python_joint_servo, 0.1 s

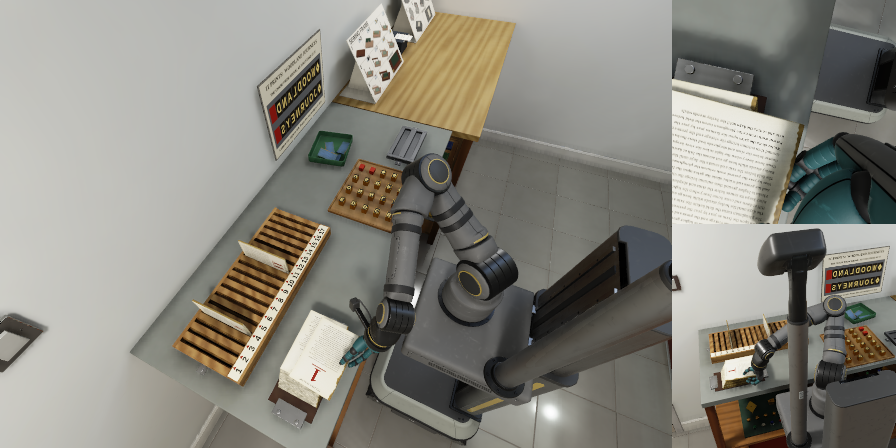R joints 33 56 97 140 98 -56 59, 287 285 78, 50 69 -52, -30 -42 -86, 21, tips 13 22 104, 18 56 105, 3 56 105. Torso joints 574. Base. Camera 206 451 887, 28 -52 -81, -90 -43 -4
arm.servo_j([0.578, 0.972, 1.695, 2.448, 1.713, -0.970, 1.030])
arm.gripper.move(0.021)
arm.move_thumb(0.013, 0.022, 0.104)
arm.move_index(0.018, 0.056, 0.105)
arm.move_middle(0.003, 0.056, 0.105)
torso.move(0.574)
base.move(0.000, 0.000, 0.000)

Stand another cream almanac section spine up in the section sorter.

arm.servo_j([0.591, 0.980, 1.695, 2.423, 1.727, -0.977, 0.987])
arm.gripper.move(0.013)
arm.move_thumb(0.013, 0.026, 0.104)
arm.move_index(0.018, 0.052, 0.105)
arm.move_middle(0.003, 0.051, 0.105)
